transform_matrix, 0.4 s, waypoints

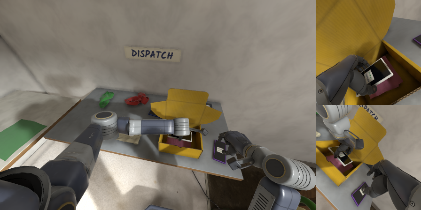R 419 -228 201, 24 6 -97, 94 23 25, 21, tips 15 22 124, 15 72 126, 7 44 74, -10 40 66, -21 39 59. L 521 -53 102, 0 1 -100, -100 9 0, 62, tips 15 -7 125, 21 -85 126, 4 -85 125, -12 -84 121, -27 -84 109. Base. Head 10 42. Camera 116 13 683, 73 13 -67, 17 -98 0
right matrix: -0.240 0.941 0.239 0.419 0.971 0.233 0.058 -0.228 -0.001 0.246 -0.969 0.201; gripper: 0.021; thumb: 0.015 0.022 0.124; index: 0.015 0.072 0.126; middle: 0.007 0.044 0.074; ring: -0.010 0.040 0.066; little: -0.021 0.039 0.059
left matrix: -0.091 -0.996 0.000 0.521 -0.996 0.091 0.007 -0.053 -0.007 0.001 -1.000 0.102; gripper: 0.062; thumb: 0.015 -0.007 0.125; index: 0.021 -0.085 0.126; middle: 0.004 -0.085 0.125; ring: -0.012 -0.084 0.121; little: -0.027 -0.084 0.109
base: 0.000 0.000 0.000
head: 0.175 0.735

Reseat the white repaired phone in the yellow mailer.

right matrix: -0.240 0.941 0.239 0.419 0.971 0.233 0.057 -0.228 -0.002 0.246 -0.969 0.201; little: -0.022 0.039 0.059
left matrix: -0.080 -0.997 -0.003 0.521 -0.997 0.080 0.006 -0.056 -0.006 0.003 -1.000 0.059; gripper: 0.048; thumb: 0.015 -0.034 0.121; index: 0.021 -0.071 0.125; middle: 0.004 -0.076 0.124; ring: -0.013 -0.080 0.121
